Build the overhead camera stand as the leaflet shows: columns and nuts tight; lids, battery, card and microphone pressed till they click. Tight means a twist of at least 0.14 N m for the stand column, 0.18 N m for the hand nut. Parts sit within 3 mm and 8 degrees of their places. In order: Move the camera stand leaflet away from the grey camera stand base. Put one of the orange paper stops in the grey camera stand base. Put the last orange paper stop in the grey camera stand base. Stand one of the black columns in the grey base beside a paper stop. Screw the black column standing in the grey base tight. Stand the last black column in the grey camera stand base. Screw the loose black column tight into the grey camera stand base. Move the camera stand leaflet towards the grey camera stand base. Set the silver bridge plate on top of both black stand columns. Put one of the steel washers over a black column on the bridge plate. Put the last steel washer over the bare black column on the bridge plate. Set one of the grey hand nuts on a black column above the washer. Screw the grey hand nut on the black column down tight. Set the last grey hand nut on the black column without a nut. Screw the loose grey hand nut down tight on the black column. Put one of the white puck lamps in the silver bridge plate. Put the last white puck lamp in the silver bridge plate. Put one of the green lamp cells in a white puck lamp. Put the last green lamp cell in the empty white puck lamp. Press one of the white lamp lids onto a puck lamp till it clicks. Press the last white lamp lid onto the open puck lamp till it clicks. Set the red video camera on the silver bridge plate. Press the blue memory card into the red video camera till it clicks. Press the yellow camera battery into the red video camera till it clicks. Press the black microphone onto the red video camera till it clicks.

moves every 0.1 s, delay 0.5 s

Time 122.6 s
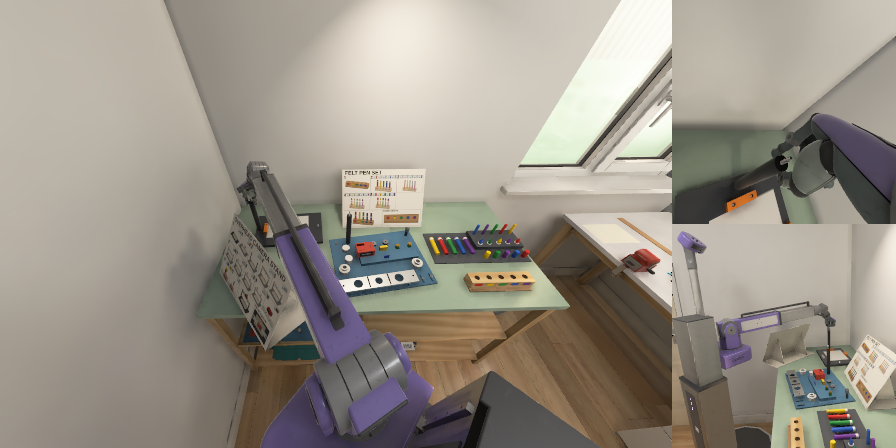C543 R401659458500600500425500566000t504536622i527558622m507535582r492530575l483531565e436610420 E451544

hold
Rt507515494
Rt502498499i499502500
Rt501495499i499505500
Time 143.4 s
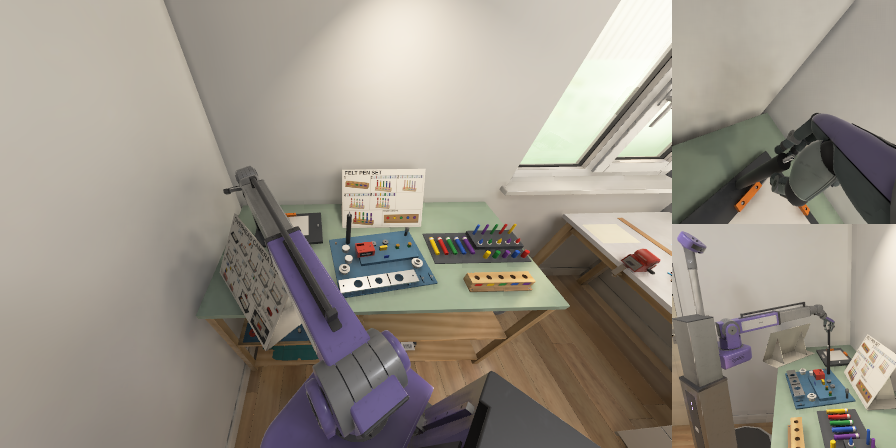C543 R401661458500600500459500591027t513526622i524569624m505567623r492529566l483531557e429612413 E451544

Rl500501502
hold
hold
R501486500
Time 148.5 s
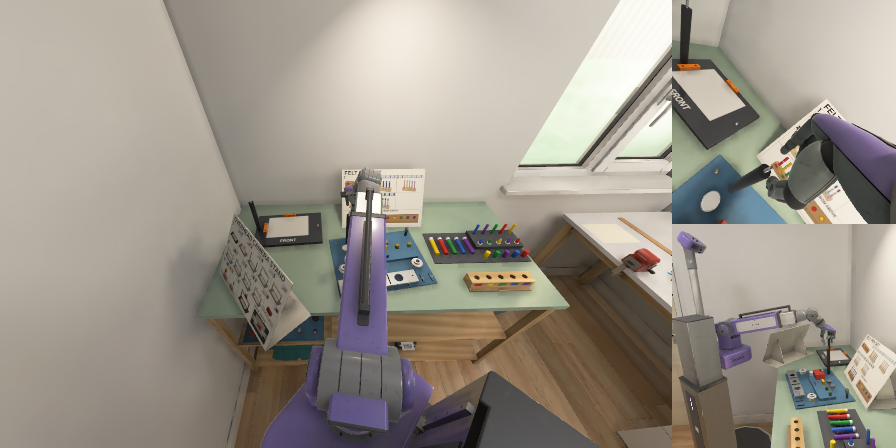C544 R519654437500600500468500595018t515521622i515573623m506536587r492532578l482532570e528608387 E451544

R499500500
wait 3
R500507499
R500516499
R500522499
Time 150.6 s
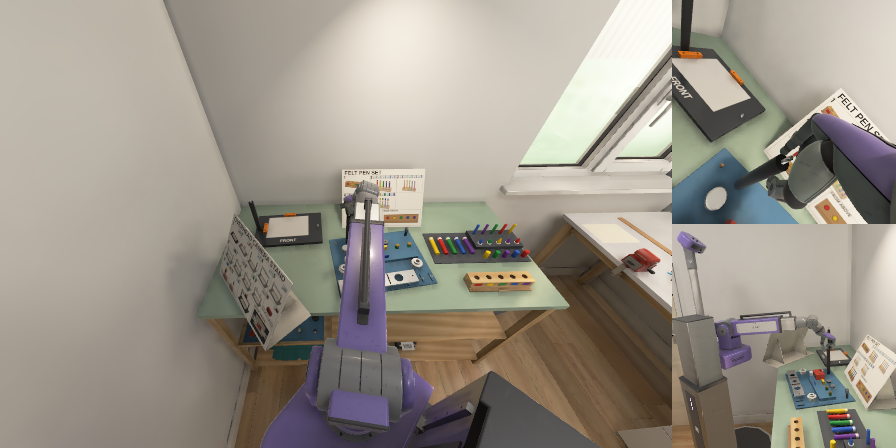C544 R519666437500600500468500595014t515523622i515568623m506536587r492532578l482532570e528618387 E451544

Rt500502500i499500500
Rt501507498i501492499m500500498r500499499l501500500
Rt502514495i503484496m500498496r500499496l501499497
Rt502520492i504477493m500498496l502499496
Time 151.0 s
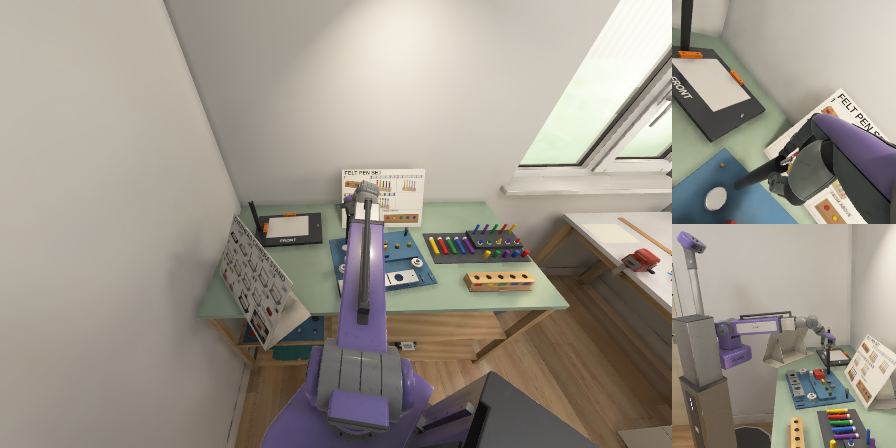C544 R519666437500600500468500595008t515527622i516565623m506536587r492532578l482532570e528618387 E451544

Rm500498496r500499496l502499496
Rt502521492m500498496r500499496l502500496
Rm500498496r500499496l501499496
Rt503521492m500499496r500499496l501499496
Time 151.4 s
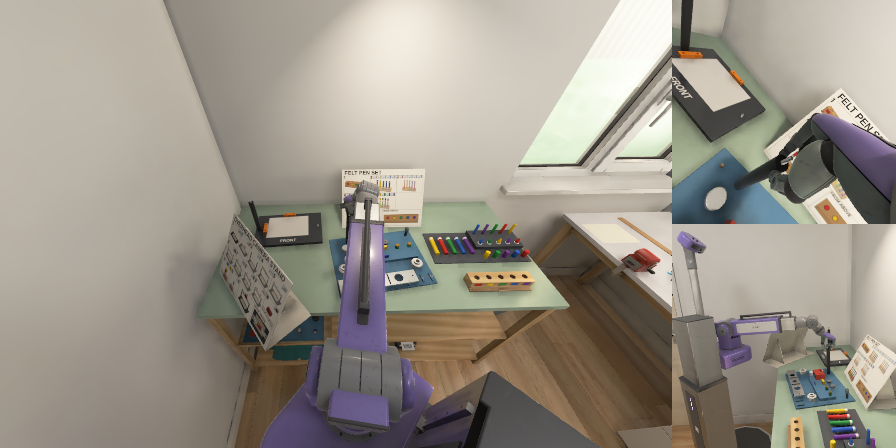C544 R519666437500600500468500595005t515530622i516564622m506536586r492531577l482532570e528618387 E451544

Rm500499496r500499496l500499496
Rt504521492m500499496r500499496
R500497500m500499496r500499496l500500498
R500489500m500499496r500499496l501501498
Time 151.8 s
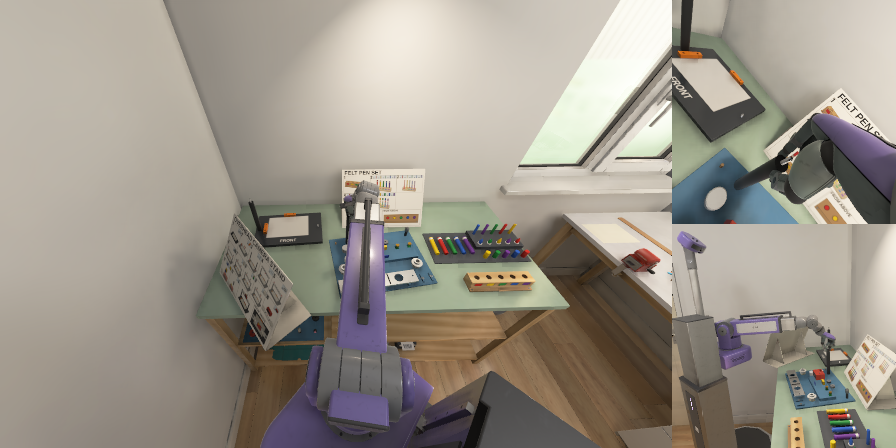C544 R519667437500600500468500595003t515530622i517562622m506533581r492530573l484531564e528618387 E451544

R498481501
R489479508500497500500m500500497r500500497l500501499
R478481516499494500500
R468486525500491500500
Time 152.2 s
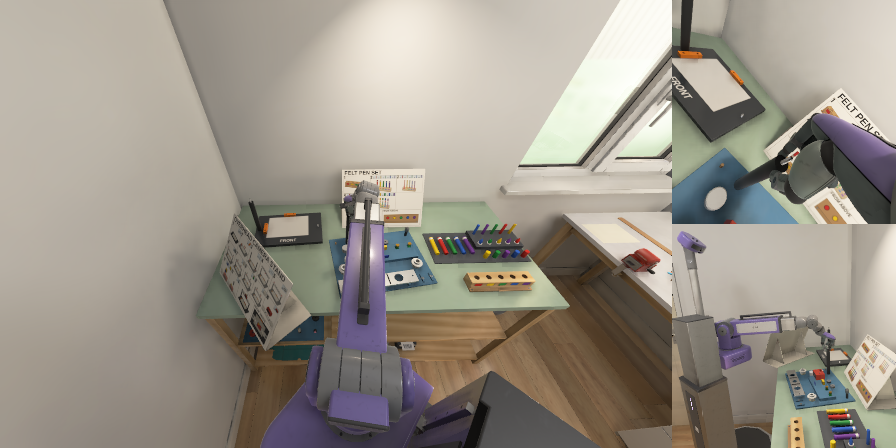C544 R519666437500600500468500595002t515530622i517562622m507532576r492529568l483530559e528618387 E451544

R462491528500490500500t504521492m500501498r499501498
R461494530500490500500
R461494530500491500500
R461494530501491501500
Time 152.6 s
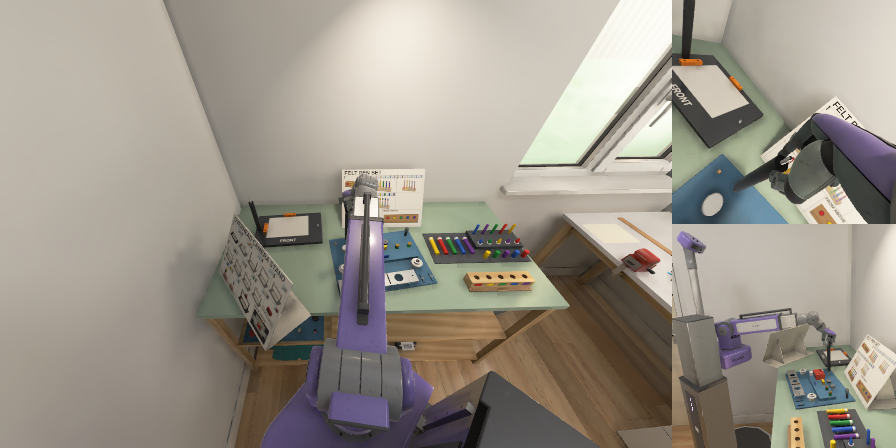C544 R516660439500600500466500594002t515530622i517562622m507531572r492528565l483531557e527613388 E451544

R461494530501491501500
R464496527501491501500
R467497524500491501500
R476501518500493500500
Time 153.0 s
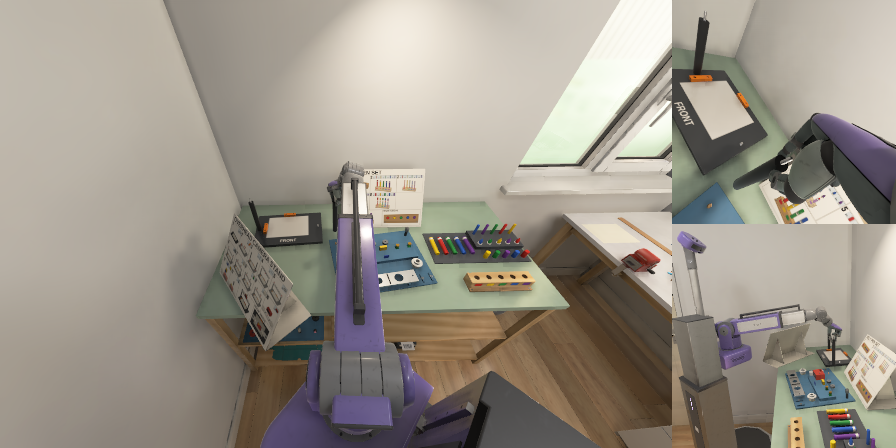C544 R501656451501600499453501588002t515530622i517562622m507532570r492529564l483531556e518609402 E451544

R486504511501496500500
R494503504
hold
R500499499
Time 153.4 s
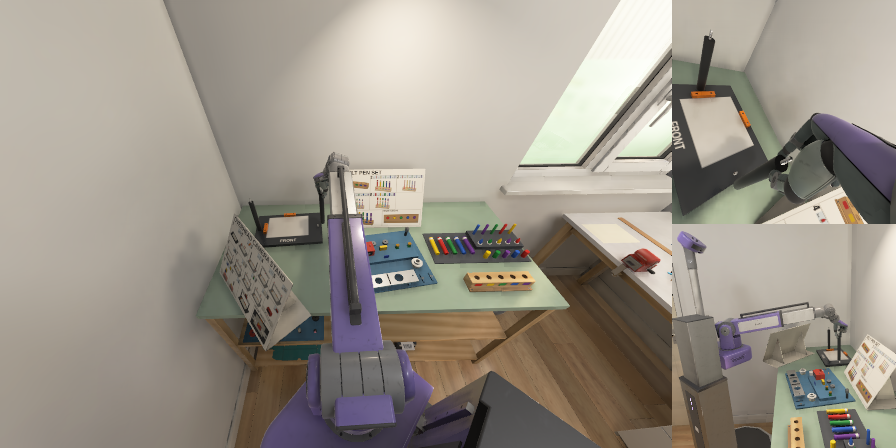C544 R486655463500600500442500582002t515530622i517562622m507532570r492529564l483531556e507607416 E451544

hold
hold
Rt505521492
hold
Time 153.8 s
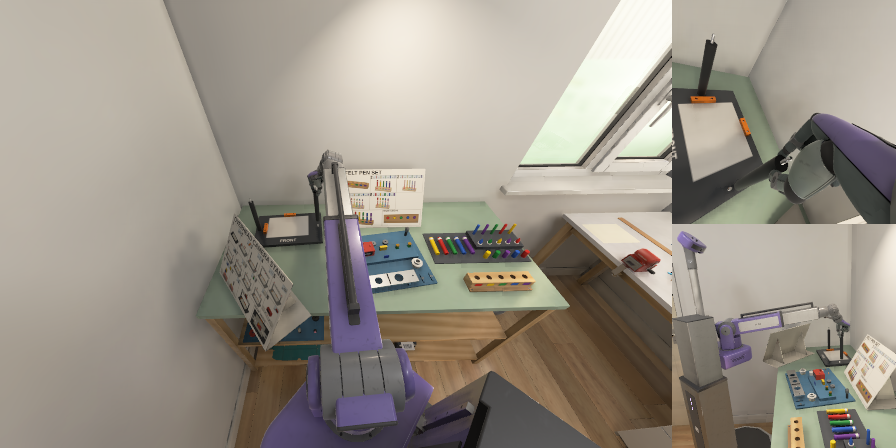C543 R475652468500600500438500578002t516530622i517562622m507532570r492529564l483531556e497604423 E451544

hold
hold
Rt502521492i502480494l501500503
hold
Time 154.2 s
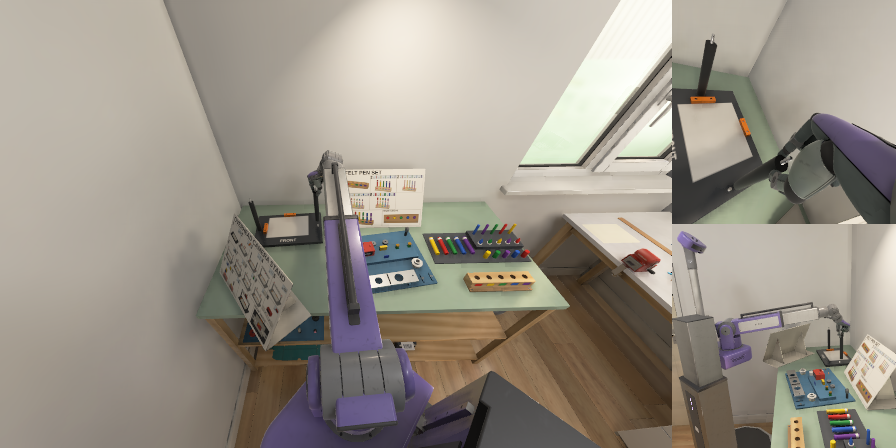C543 R475652468500600500438500579002t516530622i517562622m507532570r492529564l483531556e497605423 E451544

hold
Rr500500498l501500503
hold
hold
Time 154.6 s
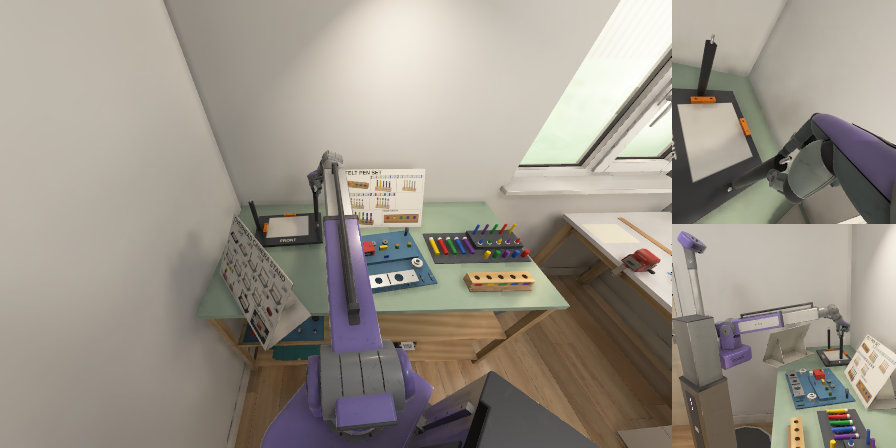C543 R476652468500600500438500579002t518530622i517562622m507532570r492529564l483531556e497605423 E451544

hold
hold
hold
R501499498
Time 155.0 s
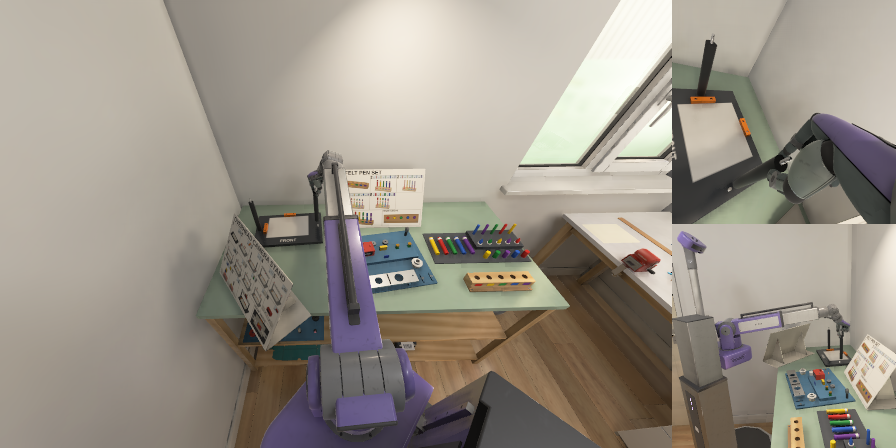C543 R476652468500600500438500579002t518530622i516562622m507532570r492529565l483531558e497605423 E451544

R501501496
R502503495
R502503495
R501503495
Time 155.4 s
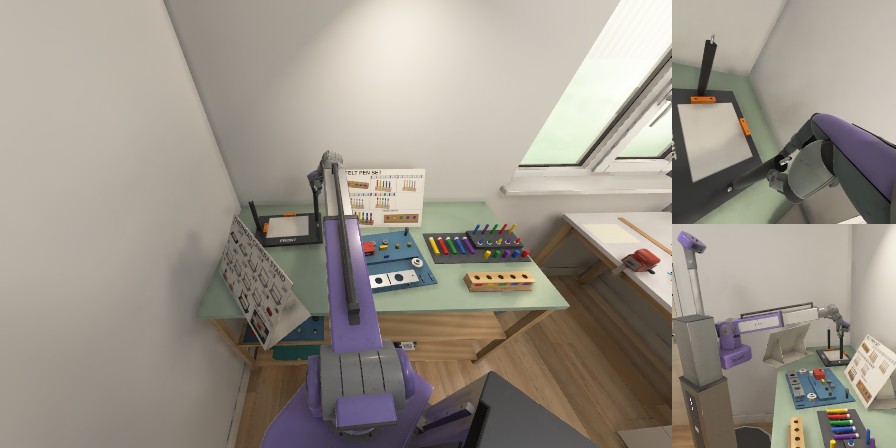C543 R476652468500600500438500579002t518530622i516562622m507532570r492529565l483531558e497605423 E451544

R501503495
R501503495
R502503495
R501503496
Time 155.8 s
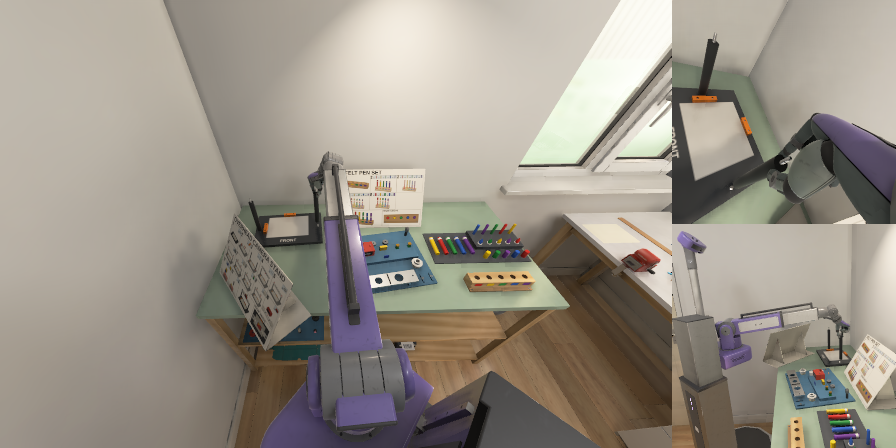C543 R476653467500600500438500579002t518530622i516562622m507532570r492529565l483531558e498605422 E451544

R501502498
R500502499
R500502499
R500503499
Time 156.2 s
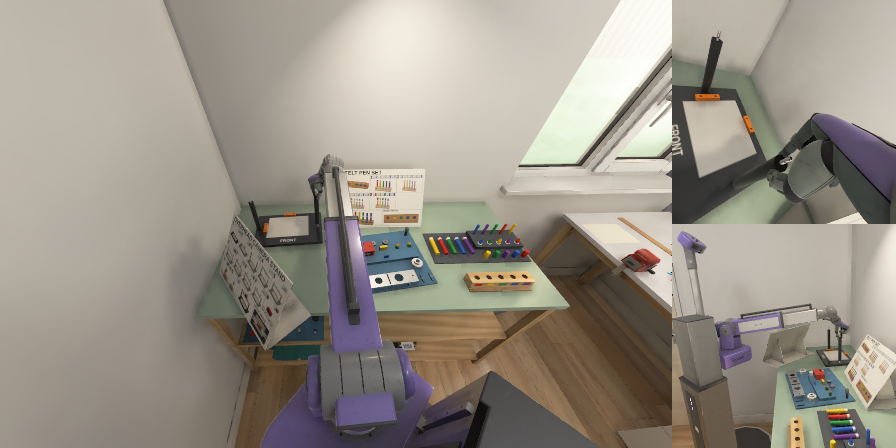C543 R476655465500600500438500579002t518530622i516562622m507532570r492529565l483531558e498607421 E451544

R500503500500499500500
R499502500
R499502500
hold
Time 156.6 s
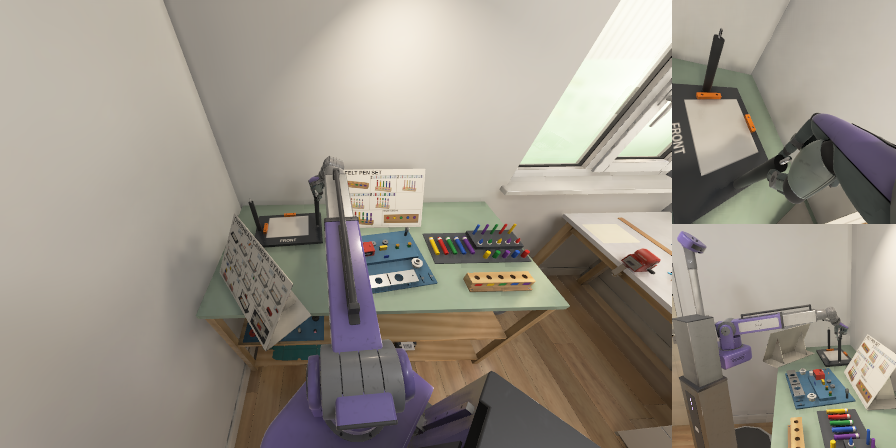C543 R477657465500600500438500579002t518530622i516562622m507532570r492529565l483531558e498608420 E451544

hold
R501498499
hold
hold
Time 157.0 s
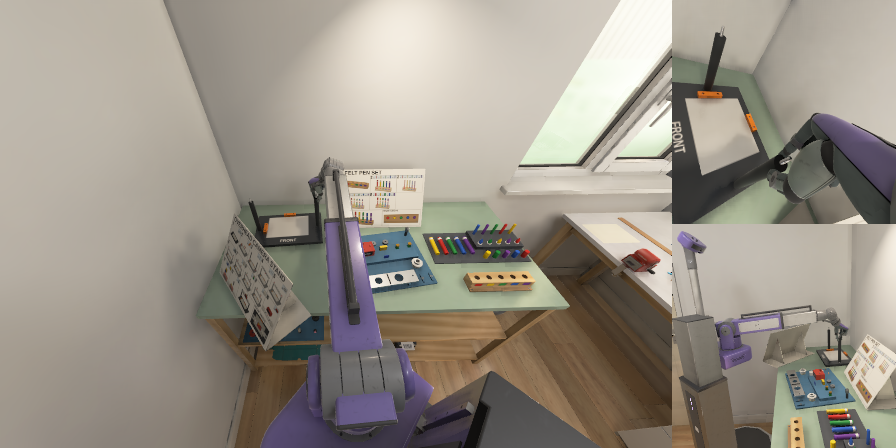C544 R481662464500600500437500578002t518530622i516562622m507532570r492529565l483531558e503613420 E451544

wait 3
Rt498508498i501492498m500504516r499502512l499501512
Rt499516495i503485496m500502512r499501508l500501509
Rt500522492i504477493m500501504r500501501l501500502
Rm500499496r500499496l502500496
Rm500499496r500499496
Rm500499496r500499496l501500496
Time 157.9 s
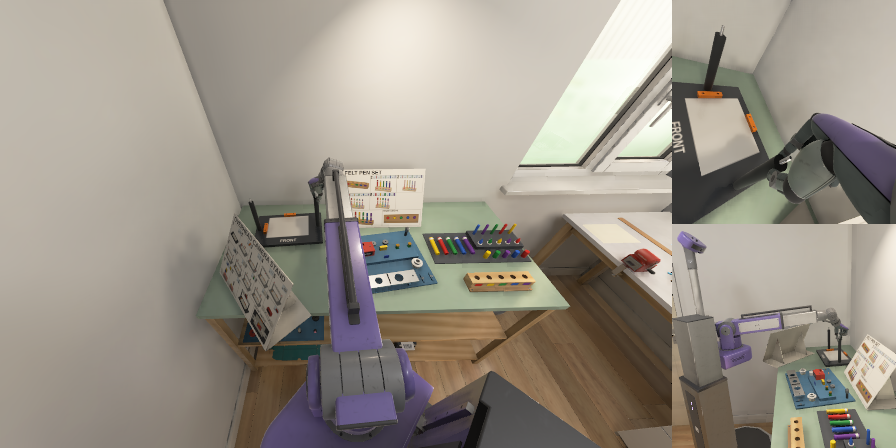C543 R476658465500600500437500578002t518530622i516562622m507532570r492529566l483531559e498610420 E451544

Rt501522491m500499496r500499496l501500496
Rt500512496i500489497m500500499r500500499l500500499
Rt499500500i499500500m500501502r500501502l500500502
Rt500499500i500501500
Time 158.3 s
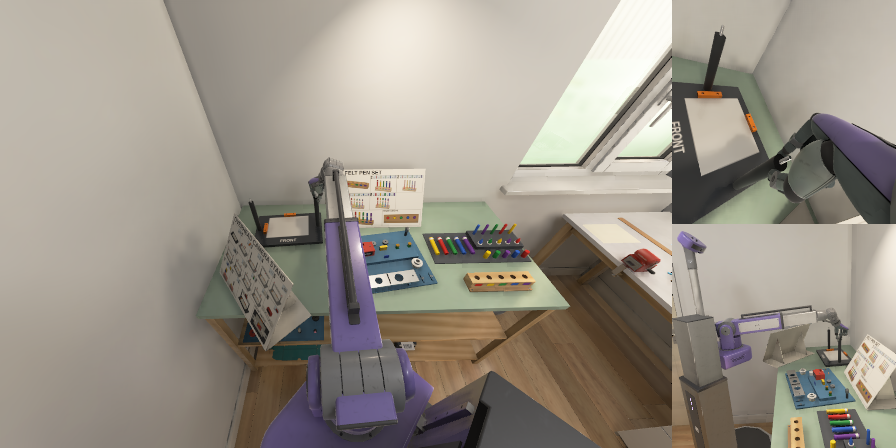C543 R476658465500600500438500578003t517530622i518562622m507533577r492529571l483531562e498610420 E451544

R501499499m500500502l500500502
Rt500499500i501500500
hold
Rt500495500i500504501m500500501r500500501l500500501
Rt499493499i499510500m500501505r500501503l500500504
Rt499495500i498509500m500502507l500501506
Rt499498500i498504500m500502507r499501503l500501506
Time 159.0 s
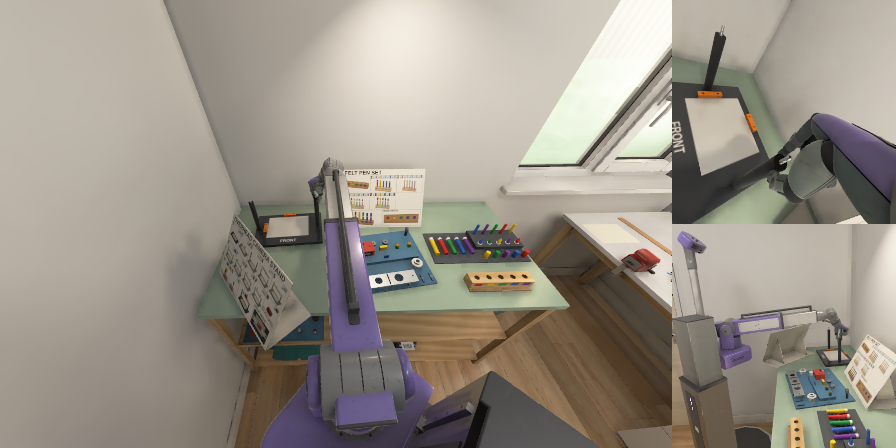C543 R476658465500600500437500578006t517528622i517565623m507533577r492530571l483531562e498610420 E451544

Rt499500500r499501503l500501505
Rm499501502l500501502
R499499498i500499500r500500502l500501502
Rm500501501l500501502
R499499497
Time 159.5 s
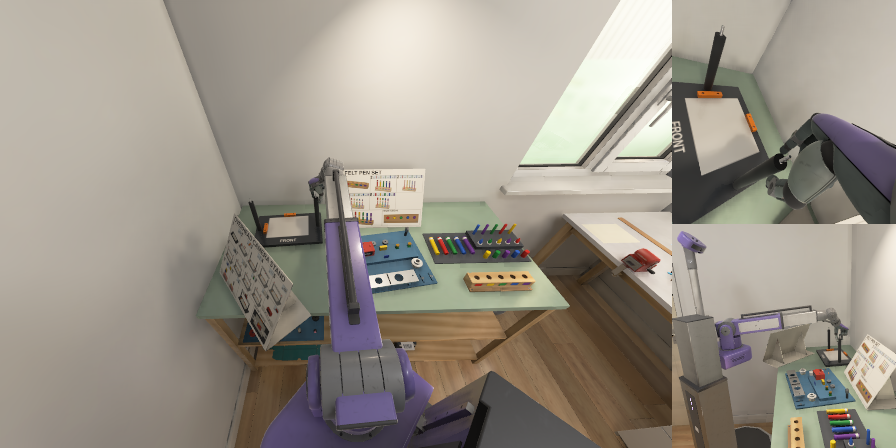C544 R481662465500600500437500578017t516522622i516573623m507535583r492531574l482531566e503614420 E451544

hold
hold
hold
Rt500501500i500494499
Rt499505500i500491499
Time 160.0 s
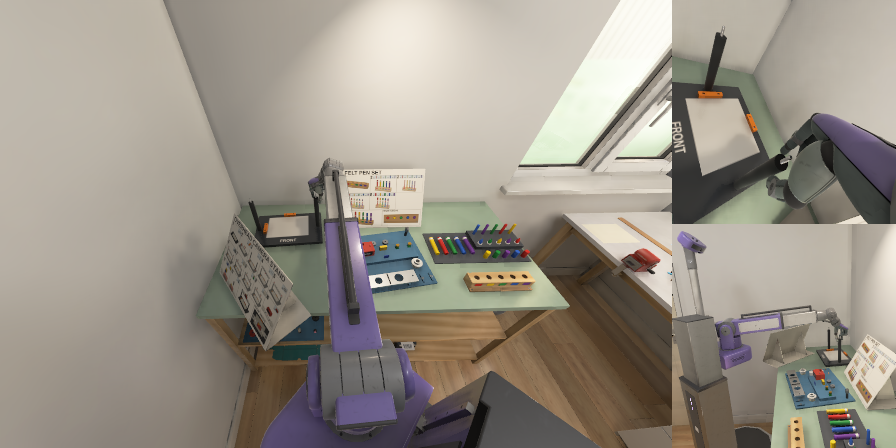C544 R481662464500600500437500578017t515522622i515573623m506536586r491531578l482532570e503614420 E451544

Rt500505500i500494499
Rt500504500i500499500
Rt500504500i500504500
Rt500504500
Rt500504500
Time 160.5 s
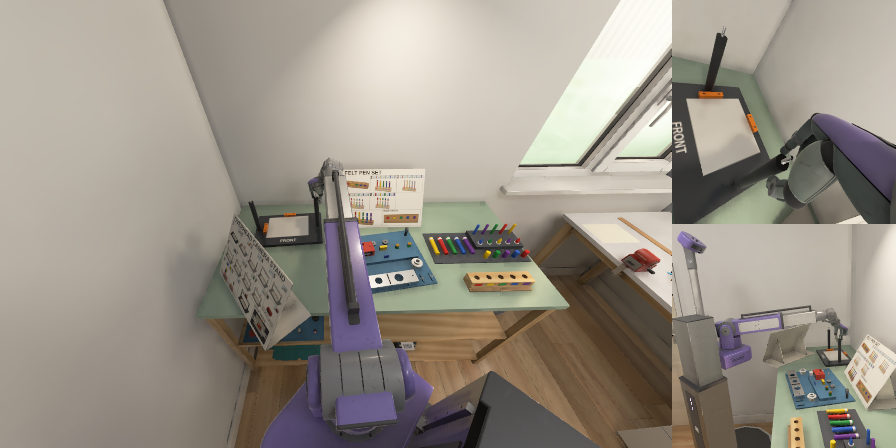C543 R476658464500600500437500578016t515522622i515571623m506536587r491531578l482532570e498610420 E451544

Rt500504500i500504500
Rt500501500
Rt500505498i500498500m500499499r500500498l501500500
Rt501509496i501491499m500498496r500499496l501499497
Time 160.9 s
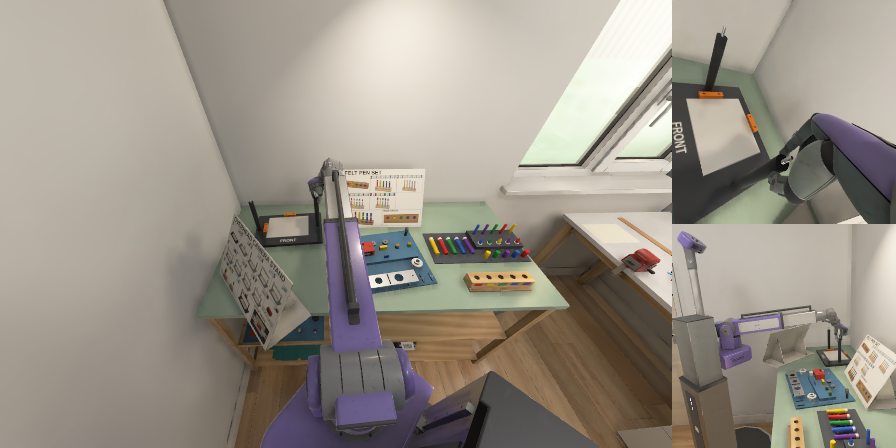C543 R476658464500600500437500578009t515528622i515568623m507536587r491531578l482532570e498610420 E451544

Rt501513495i501488498m500498496r500499496l502499496
Rt501512496m500498496r500499496l502499496
Rm500498496r500499496l502500496
Rt501512496m500498496r500499496l501499496
Rm500499496r500499496l501499496
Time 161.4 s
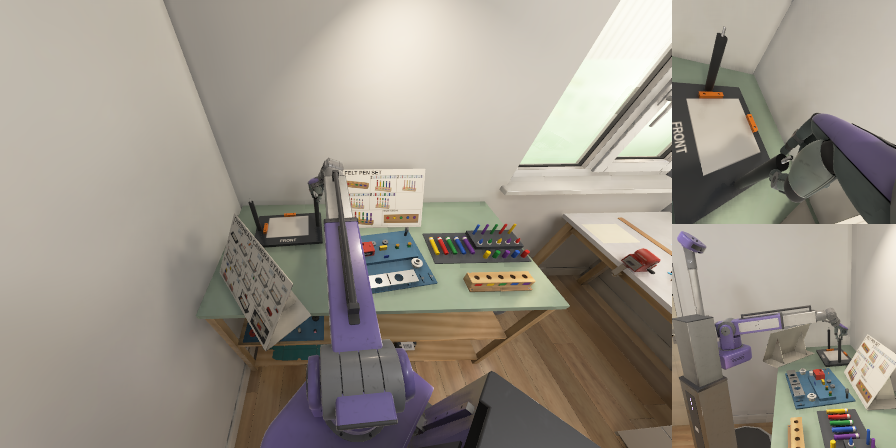C544 R481662464500600500437500578007t515531622i515570623m507536586r491531578l482532570e503614419 E451544

Rm500499496r500499496l501499496
Rm500499496r500499496
Rm500499496r500499496l500500498
Rm500499496r500499496l500501499
hold
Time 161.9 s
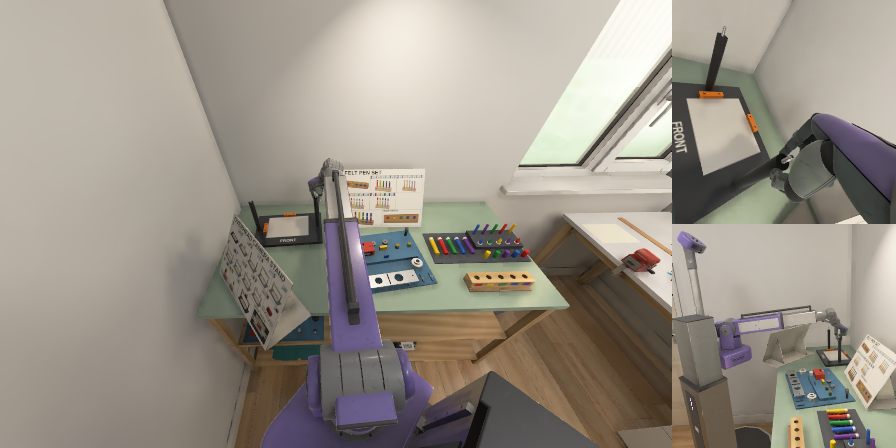C544 R481662464500600500437500578002t515532621i516566622m507533580r492530573l484531563e503614419 E451544

Rm500500497r500500496l500501499
hold
hold
Rm500501498r500501498
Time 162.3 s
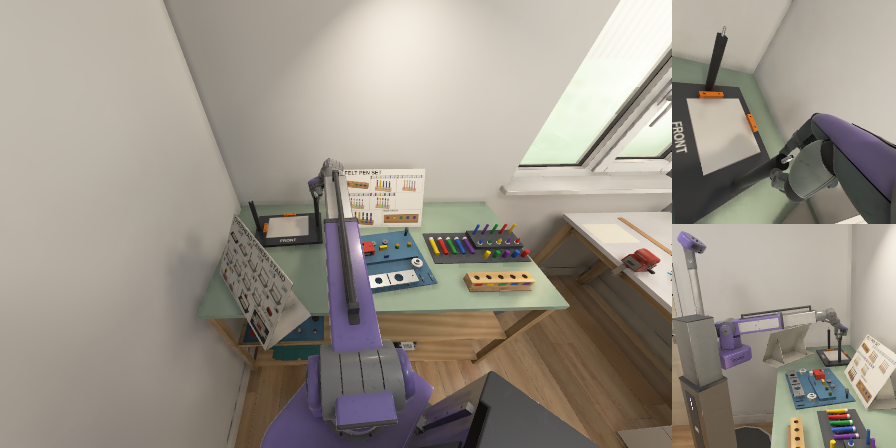C544 R481662464500600500437500578002t515532621i516566622m507532575r492529568l484530559e503614419 E451544

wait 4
Rt501507497m500500502r500500502l500500502
Rt500496500i500504500m500500503r500500503l500500503
Rt498495500i501505500m500501504r500500504l500500503
Rt493498500i506503500m500501504r500501504l500500503
Rt488502500i512498500m500501504l500500503
Rt486506500i513494500r500501503
Rt491508500i509493500m500501502l500501502
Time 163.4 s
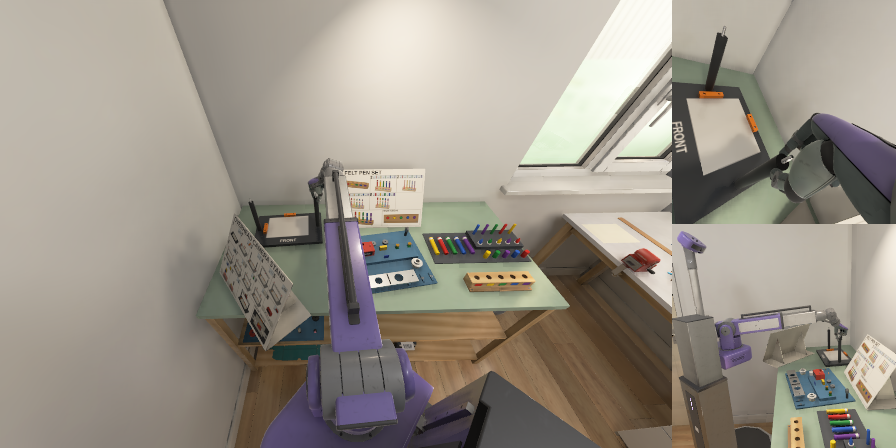C544 R481662464500600500437500578003t515532621i516566622m507532571r492529566l483531558e503614419 E451544

Rt500510499i501491499m500501502r500500502
Rt508513498i495488497l500501502
Rt511514497i492486496m500500502
Rt512509499i495491498r500500501
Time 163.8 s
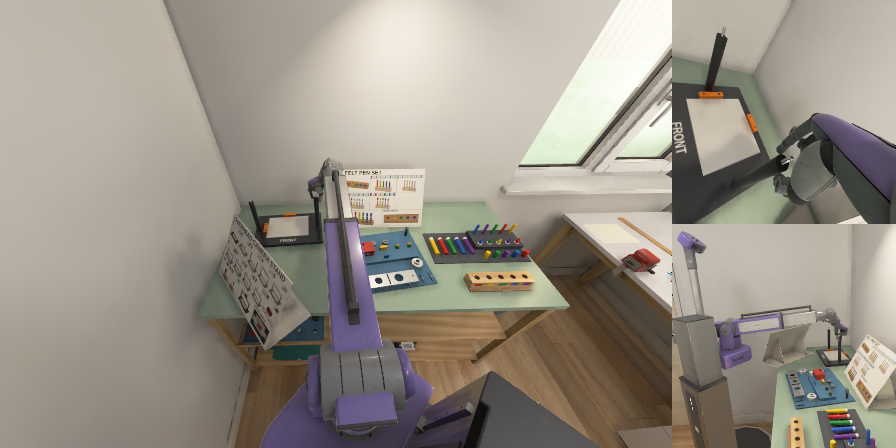C543 R476658464500600500437500578006t506530621i525568622m507534576r492530570l483531561e498610420 E451544

Rt512509498i495491498
Rt512510497i495491497
Rt512510496i494490496
Rt513511495r500501501
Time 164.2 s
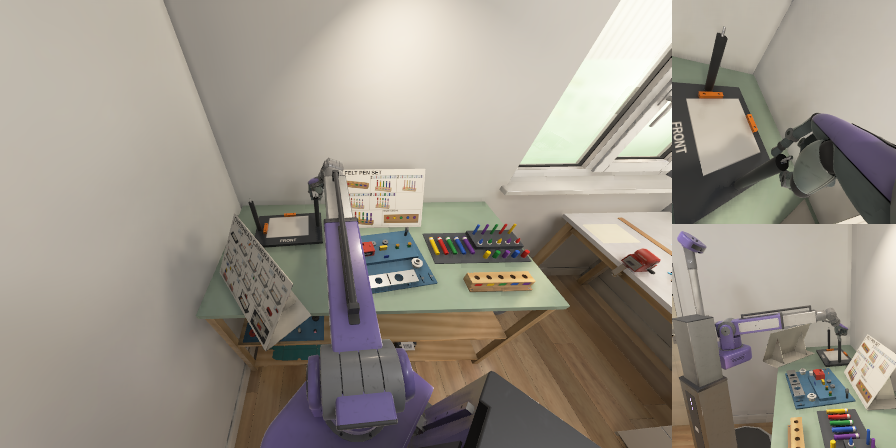C544 R481662464500600500437500578000t502538621i528559621m507535577r492530572l482532563e503614419 E451544

Rt513513494i495489495m499500501l500500501
Rt512514494i495488496
Rt511515494
hold
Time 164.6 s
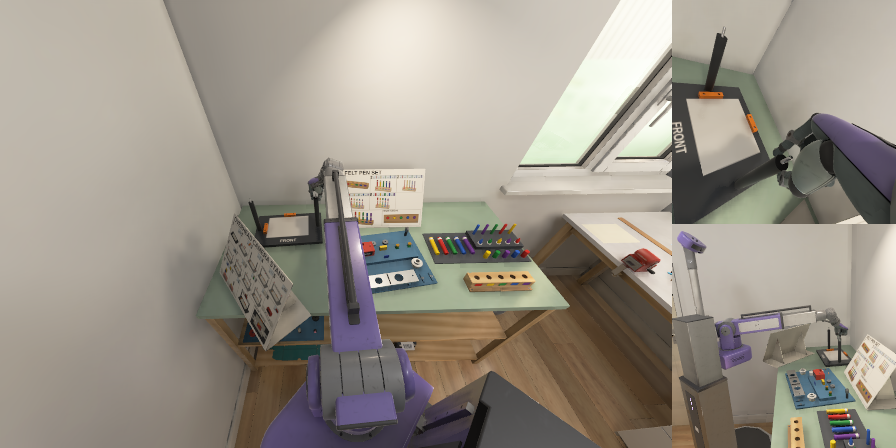C544 R481662464500600500437500578000t505536622i525561622m507535578r492530573l482532564e503614419 E451544

Rt504499499i499502500
Rt503496499i499505500
Rt502496499i499505500
Rt496498500i503504500
